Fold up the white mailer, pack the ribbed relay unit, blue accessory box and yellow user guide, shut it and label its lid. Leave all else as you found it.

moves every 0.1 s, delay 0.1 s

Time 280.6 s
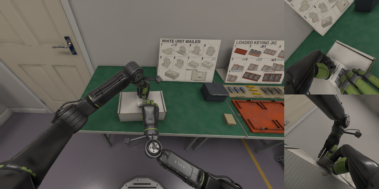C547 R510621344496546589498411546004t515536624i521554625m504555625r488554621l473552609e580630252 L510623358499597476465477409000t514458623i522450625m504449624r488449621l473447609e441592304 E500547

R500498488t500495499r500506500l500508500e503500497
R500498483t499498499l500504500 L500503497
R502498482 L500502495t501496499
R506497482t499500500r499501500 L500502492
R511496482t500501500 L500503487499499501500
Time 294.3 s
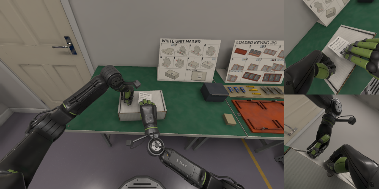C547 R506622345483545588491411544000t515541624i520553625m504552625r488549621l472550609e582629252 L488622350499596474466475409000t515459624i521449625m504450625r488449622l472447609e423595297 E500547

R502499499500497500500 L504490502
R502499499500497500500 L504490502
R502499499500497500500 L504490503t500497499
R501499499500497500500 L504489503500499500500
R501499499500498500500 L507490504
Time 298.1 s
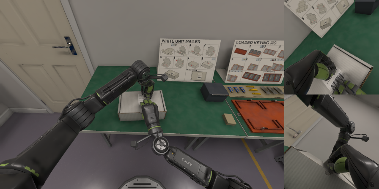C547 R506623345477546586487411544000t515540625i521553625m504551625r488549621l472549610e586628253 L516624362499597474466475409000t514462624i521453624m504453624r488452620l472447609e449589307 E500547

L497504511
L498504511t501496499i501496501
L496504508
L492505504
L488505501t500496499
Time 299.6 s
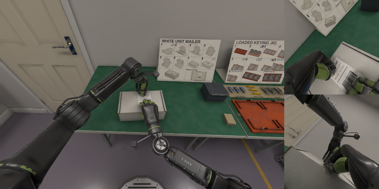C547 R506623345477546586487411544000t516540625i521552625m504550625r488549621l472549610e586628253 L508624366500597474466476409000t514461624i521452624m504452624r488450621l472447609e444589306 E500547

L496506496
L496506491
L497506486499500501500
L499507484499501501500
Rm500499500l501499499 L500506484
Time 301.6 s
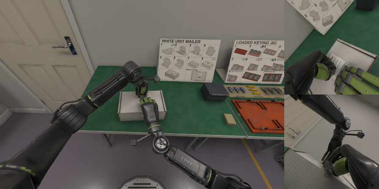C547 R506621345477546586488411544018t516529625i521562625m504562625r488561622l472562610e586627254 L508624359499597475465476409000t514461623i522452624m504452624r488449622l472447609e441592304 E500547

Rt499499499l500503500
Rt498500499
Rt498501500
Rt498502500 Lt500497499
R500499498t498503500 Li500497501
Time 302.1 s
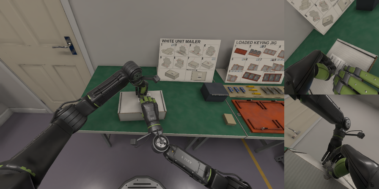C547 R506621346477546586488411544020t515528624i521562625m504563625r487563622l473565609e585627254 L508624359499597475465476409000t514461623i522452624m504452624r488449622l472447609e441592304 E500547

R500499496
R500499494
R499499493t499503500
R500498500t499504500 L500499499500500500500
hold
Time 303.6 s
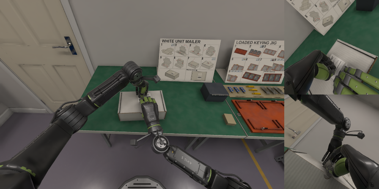C547 R506621345477546586488411544017t515531624i521562625m504563625r487563622l473565609e585628254 L508624359499597476465477409000t514461624i521452624m504452624r488449621l472447609e441592304 E500547

L501508495498499500500
hold
Rt500500501
hold
hold
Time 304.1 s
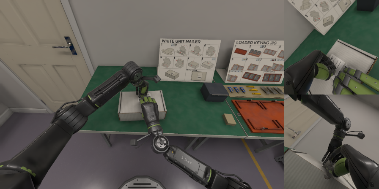C547 R506621346477546586488411544016t515531624i521562625m504563625r487563622l473565609e585628254 L508624359500597475466477409000t514461624i521452624m504452624r488450621l472447609e441592304 E500547

R500499499t500499500 Lt501497499
R498500498
R496500497
R495500497 Li501497501
R494499497t503500500 L500507495
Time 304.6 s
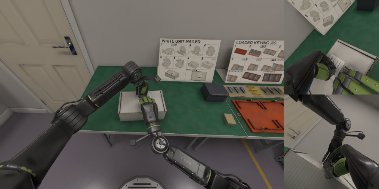C547 R505621345477546586488411544018t512530625i521562625m504563625r487563622l473565609e584628254 L508624359499597475466477409000t514461624i521452624m504452624r488450621l472447609e441592304 E500547

R493499496
R492499496500499501500t506501499
R492499496
R491499495t509503499
R501498500t508504500 L499499499500500500500
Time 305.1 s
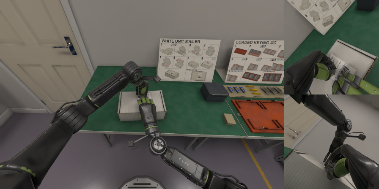C547 R502621344476546586488411544019t514529624i521562625m504563625r487563622l473565609e582629253 L508624359499597475466476409000t514461624i521452623m504453623r488450621l472447609e441592304 E500547

R507499503t500502500
Rt498501501
R500499499
Rt499500500
Rt499500500
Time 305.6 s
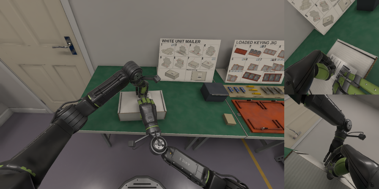C547 R503621344476546586488411544016t516531625i521562625m504563625r487563622l473565609e583628253 L508624359499597475466476409000t514461623i522451624m504452624r488449622l472447609e441592304 E500547

R500499498i500501500r500501500
R500499496
R500498494 Li500499501
R499498493
R499499493
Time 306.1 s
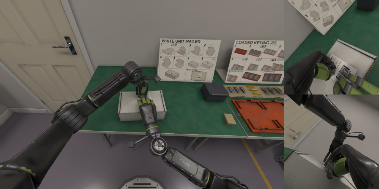C547 R503621343476545586488411544017t515531625i521563625m504563625r487564622l473565609e584628252 L508624359499597475466477409000t514461623i522451624m504451624r488449622l472447609e441592304 E500547

R499500494500499500500
R500499494 Lt501497499
R500498494
R499499493
R499499494
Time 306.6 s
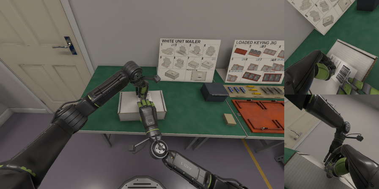C547 R503620340475546586488411544017t515531625i521563625m504563625r487564622l473565609e584629250 L508624359499597475466477409000t514461623i521452624m504451624r488449622l472447609e441592304 E500547

R500499496
hold
hold
hold
R509496492498502499500t500498500i500501500m500502500r500501500l500502500
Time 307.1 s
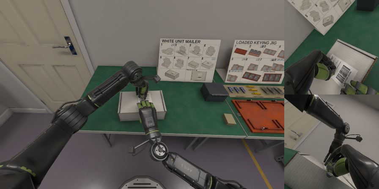C547 R503620338475546586488411544017t515531625i521563625m504563625r487564622l473565609e585629249 L508624359499597475466477409000t514461623i521452624m504451624r488449622l472447609e441592304 E500547

R519492487496505499500t500495500i500504500m500505500r500504500l500505500
R528490489494506499500r500504500
R535491495492506499500e522492494
R543492502491505498500e531487501
R549491507489505498500t500495500i500505500m500505500r500505500l500505500e536482505
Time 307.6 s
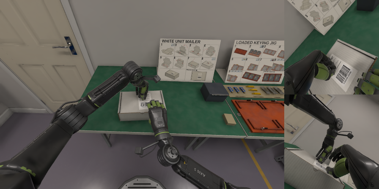C547 R520617335485556581490417556026t515526624i521567625m504568625r487568622l473570609e595625245 L508624359499597475466477409000t514461623i521452625m504451624r488449622l472447609e441592304 E500547

R550491509488505498500t500492500i500509500m500508500r500508500l500508500e538478508
R549491512489505498500e537474511
R545491521488504499500r500504500e534472518
R542490529487503499500t500498500e529470525
R540490532487503499500e526468526
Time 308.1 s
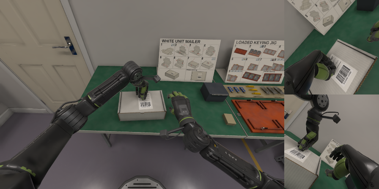C547 R546613345492574567493433573042t515518624i521576625m504575625r487576622l473578609e614611254 L508623359499597475466477409000t514461623i521452624m504451624r488449622l472447609e441592304 E500547

R537490530488503499500e521469523
R523493518493502499500e512480513
R507497505
hold
R498499498500501500500
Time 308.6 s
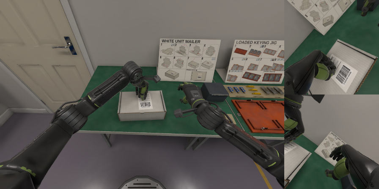C547 R556611353495581559494441581043t515518624i521576625m504576625r487576622l473578609e620602259 L508624359499597475466477409000t514461623i521452624m504451624r488449622l472447609e441592304 E500547

R499499499
hold
hold
L499502497
L499504495
L498505494499501500500
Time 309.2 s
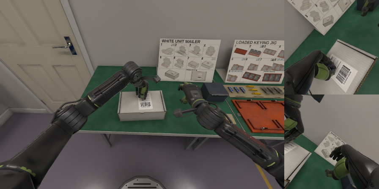C547 R557611353496581559495441581043t515518624i521576625m504576625r487576622l473578609e620602259 L508624359499597476466477409000t514461623i521452624m504451624r488449622l472447609e440592304 E500547

L498505492
L498505488
L498505485
L499505484
L499505483
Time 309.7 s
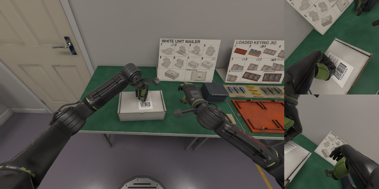C547 R556611353496581559495441581043t515518624i521576625m504576625r487576622l473578609e620602259 L508624354500597476465477409000t514461623i521452624m504451624r488449622l472447609e439594302 E500547

R499499499 L499505483
L499505483
L499505483
L499505483
L499505483
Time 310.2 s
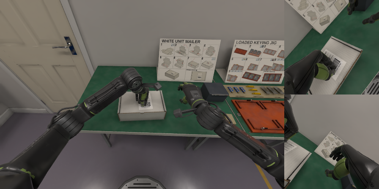C547 R556611353496581559495441581043t515518624i521576625m504576625r487576622l473578609e620603259 L508624347500597476465477409000t514461623i521452624m504451624r488449622l472447609e437597300 E500547

L500505484
L505505489
L510505494
L513504497
L514504498
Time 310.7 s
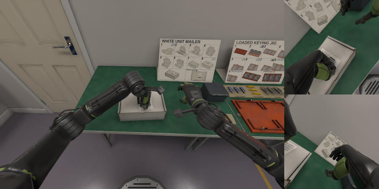C547 R557611353496581559495441581043t515518624i521576625m504576625r487576622l473578609e620603260 L512624343499597475465476409000t514462623i521453624m504452624r488450621l472447609e439598300 E500547

L514504499t501496499
L513503500
L508503505i501496501
L503503510t501496499
L499503513
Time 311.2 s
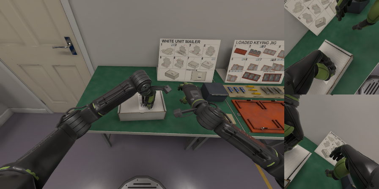C547 R556611354496581559495441581043t515518624i521576625m504576625r487576622l473578609e619603260 L517624346499597475465476409000t513462624i521453623m504453623r488451621l472447609e444597302 E500547

L497503514
L496503515
L496503515
L497503515
L497503515
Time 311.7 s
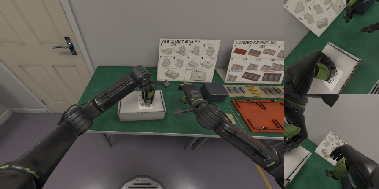C547 R556611354496581559495441581043t515518624i521576625m504576625r487576622l473578609e619603260 L517624354499597475465476409000t514462624i521453623m504453623r488451621l472447609e446594304 E500547

L496503515t501497499i501496502
L496503514
L497503514
L497503514
L496503515i501495502
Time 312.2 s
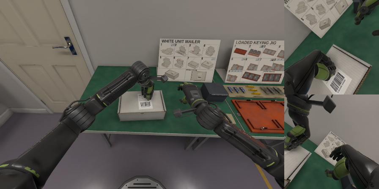C547 R556611354496581559495441581043t515518624i521576625m504576625r487576622l473578609e619603260 L516624361499597475465476409000t513462624i522454623m504453623r488451621l472447609e449591306 E500547

L496503515
L497503515
L497503513
L497504508t500497499
L497504503
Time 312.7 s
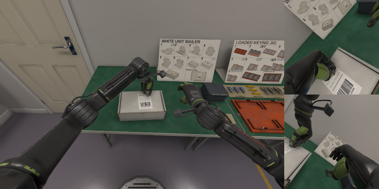C547 R556611354496581559495441581043t515518624i521576625m504576625r487576622l473578609e619603260 L515624368499597474465476409000t513462624i522454623m504453623r488451621l472447609e452587308 E500547

hold
hold
L491488498t501499499i501492502m500495502r499496501l500498500
L484473495501500500500t500508501i502484504m499486503r499490502l499493501
L474472491504503499500t500518501i501479502m500483502r500480501l498482501
L465483486506505498500t500520500i500481500m500482500r501484500l500480500
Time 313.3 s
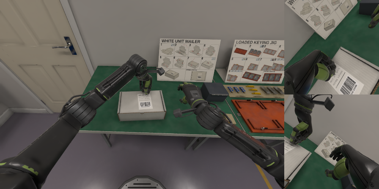C547 R556611353495581558495441581043t515518624i521576625m504576625r487576622l473578609e619602259 L511617367499597476465477409008t514466624i523442626m504444626r487444622l472442610e445587307 E500547

L460489484507506498500t500513500i499486499r501491499l501486499
L460490486507506498500t501505500i498493499m500491499r500493499l501493499
L461490487507507498500i499498500m500495500
L461491487507507497500t501499500
L460491486507506497500
